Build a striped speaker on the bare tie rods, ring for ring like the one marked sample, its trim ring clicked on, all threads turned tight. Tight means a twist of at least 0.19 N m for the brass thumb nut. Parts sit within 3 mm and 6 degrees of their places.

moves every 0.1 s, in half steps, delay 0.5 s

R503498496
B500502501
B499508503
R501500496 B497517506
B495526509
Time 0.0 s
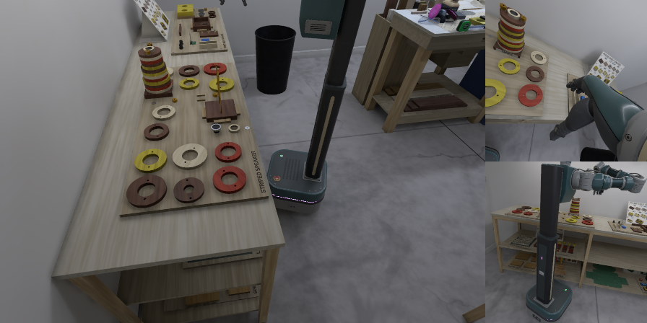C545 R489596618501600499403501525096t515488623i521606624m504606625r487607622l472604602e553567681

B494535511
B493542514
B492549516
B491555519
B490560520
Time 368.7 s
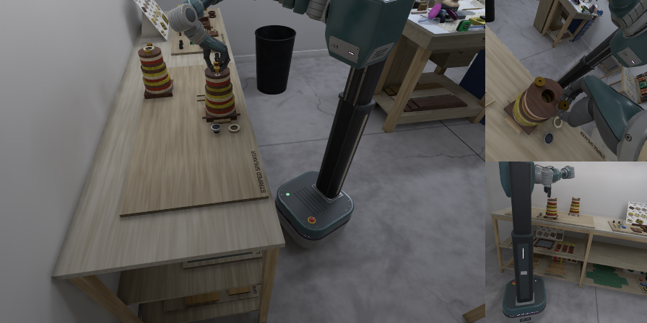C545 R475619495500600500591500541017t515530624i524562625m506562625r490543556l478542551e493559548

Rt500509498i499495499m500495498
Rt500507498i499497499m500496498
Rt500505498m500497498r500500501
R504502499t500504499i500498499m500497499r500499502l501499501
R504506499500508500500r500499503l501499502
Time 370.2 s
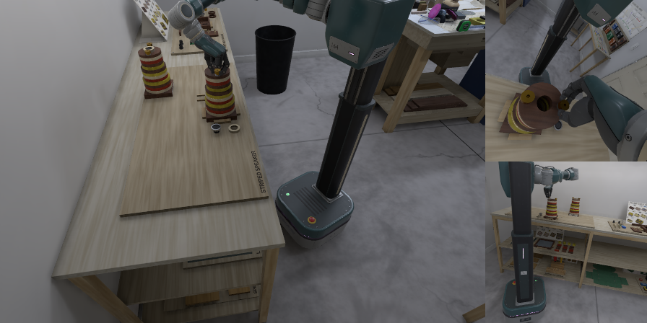C545 R475622495500600500596500473017t515531624i524563625m507563625r490543557l478542552e496562559

R502498502498600502500
R502498502498592502500
R502500500500586502500
R504500503502584502500t501510497i499494498m500493497
R502500502502584502500t500509498m500494498e509498507
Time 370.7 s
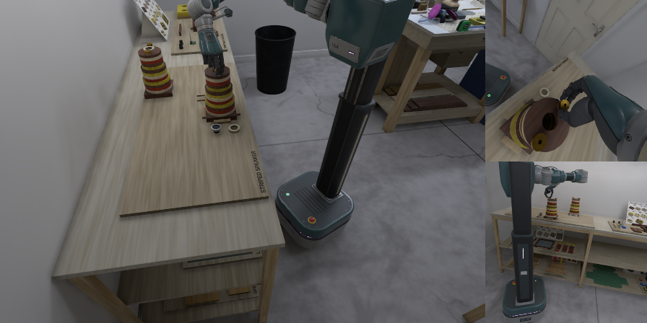C545 R475621495500600501526501403017t515531624i524563625m506563625r490543556l478542551e509565581

R502500500499584504500t500508498i499494499
R504498501499586504500
R502500500500590502500e465492464
R502500498500598500500t500508498m499495498
R505500497500606500500t499506499i499496499m499496499
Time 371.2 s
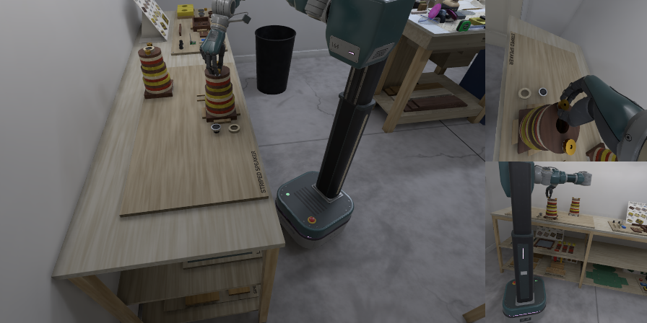C545 R475622495501600500448501415017t516531624i524564625m506563625r490543556l478542551e518569591

R505500497500612502500t499505499i499497499m500497499r500500501l501500501
R503500496500616502500t499504499m500498499r500499502l501499502e435462393
R503500496502616500500t500503499i500499499r500499503l501499503
R505500497502614500500m500499499r500499503l500499503e459460397
R504500499502596500500t502505499m500498499r500499503e476458418
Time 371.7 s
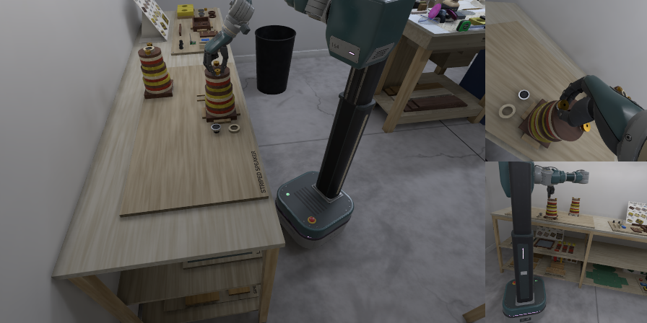C545 R475622495501600500402500481017t516530625i524563626m506562625r490543556l478542551e511566584

R504498499500574500500t502508498i499497500m500496499e489458438
R504498501500544500500t503513497i499495499m500493498r500500499l501500499
R504498501500518500500t503516495i499493498m500491497r500501497l501501498
Rt503514496m500492497e501496496
Rt502512497i499494499r500501497l500501498
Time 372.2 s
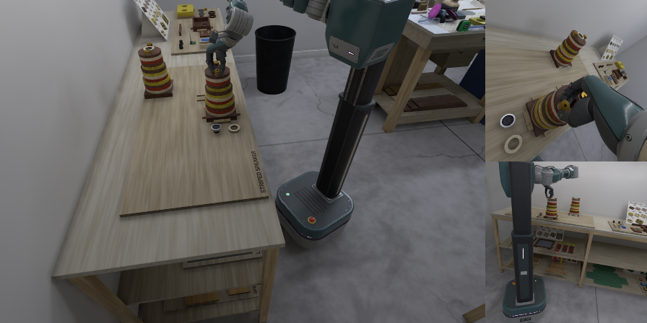C545 R475622495500600500432500574019t514529624i524563625m506563625r490541560l478540554e496558558

Rt502511497i499495499m500494498
Rt502510498i499496499m500495498l500501498
Rt501508498i499497499m500496498l500500499
Rt500503499i500499499m500498499l500500501
Rt500500499i500501500m499500500r500500501
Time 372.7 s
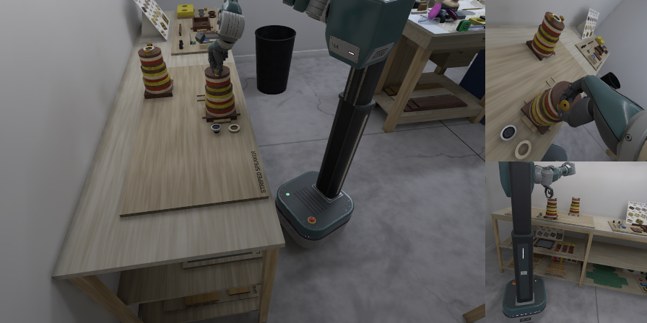C545 R475622495500600501454499589017t515530624i524562625m506562625r490542558l479541553e495552549

Rt500499500i500501500m500501500
Rt500498500i500502500m500502500
Rt500498500i500502500m500503500
Rt500495500i500506500m500506500
Ri500506500m500506500r500500502l501498503
Rl500499503
Ri499502500r500498506l501498505
Rl500499504
Rr500499504
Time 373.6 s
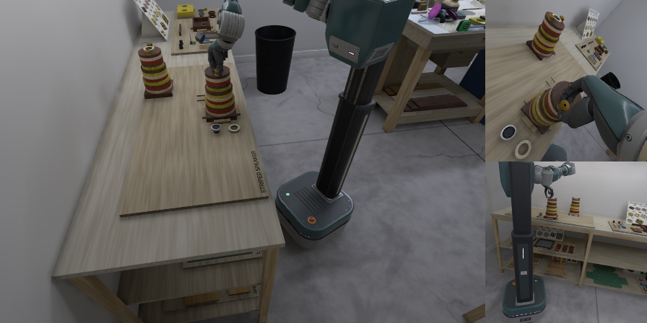C545 R475622495500600501454500589023t515527624i524565625m506565625r490542558l478542553e495552549

R502498498500498500500l500500502
R502498498500478500500r500500502
R502496500500450500500
R504496503500420498500e522500560
R504496503500398498500
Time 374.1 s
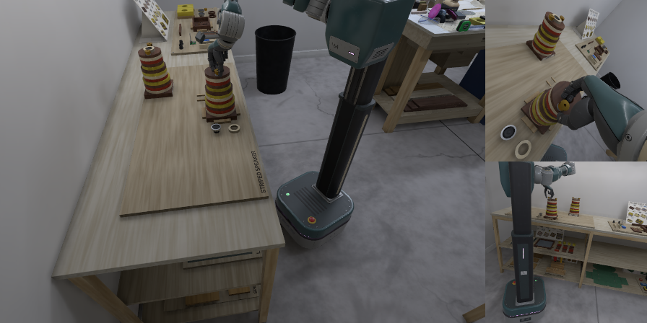C545 R475622495500600500454500589033t515523624i524571625m506571625r490540564l479539558e495552549

R504496503500388500500
R504498503500386500500e556536615
R504498501500388500500
R502498500500392500500
R502498500500400502500
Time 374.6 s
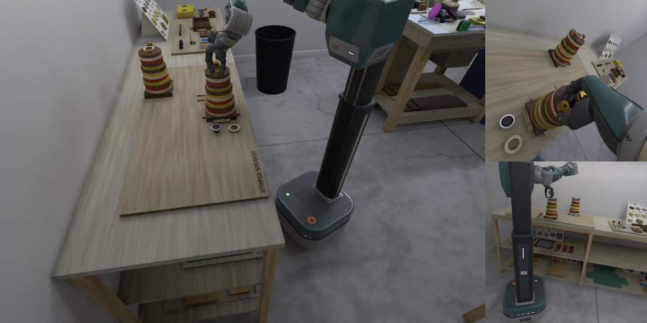C545 R475622495501600500421501561033t515523624i523571625m506571625r490540566l479539559e497551556

R500496500500406502500
R500498500500410500500
R502498500498414498500
R502498498498418498500
R500498498498418498500
